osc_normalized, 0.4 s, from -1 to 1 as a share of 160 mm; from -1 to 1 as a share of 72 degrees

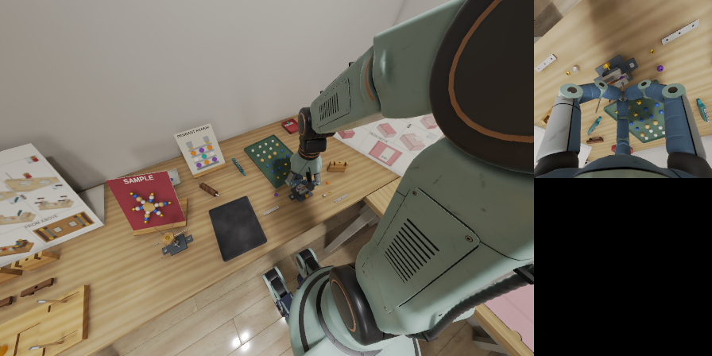R 292 -87 90, 0 0 -100, 86 52 0, 7, tips 0 -12 131, 10 5 131, -10 5 131. Base. Head -28 55. Camera 44 176 605, 51 -27 -82, -47 -88 0

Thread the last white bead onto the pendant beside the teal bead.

[-0.001, 0.002, -0.144, 0.000, 0.000, 0.000, 1.00, 0.000, 0.000, 0.000, 0.000, 0.000, 0.000, 0.000, 0.000, 0.000, 0.000, 0.000, 0.000, 0.000, 0.000]
